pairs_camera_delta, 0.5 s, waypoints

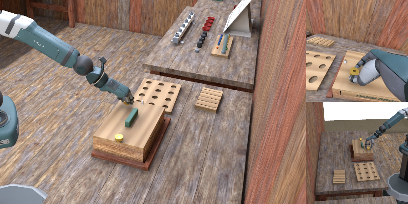R -106 -3 1387, 25 54 80, 84 29 -46, 13, tips 15 27 124, 15 65 125, 6 44 63. Base. Camera 858, 6 -84 -54

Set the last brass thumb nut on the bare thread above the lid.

position x=+0 y=+6 z=+4 rotation rx=+1.5 ry=+1.7 rz=-0.6 grip=-13 thumb thumb_x=+1 thumb_y=+9 thumb_z=-2 index index_x=+1 index_y=-8 index_z=-2 middle middle_x=+0 middle_y=+1 middle_z=+0 | base forward=+0 left=+0 turn_left=+0.0
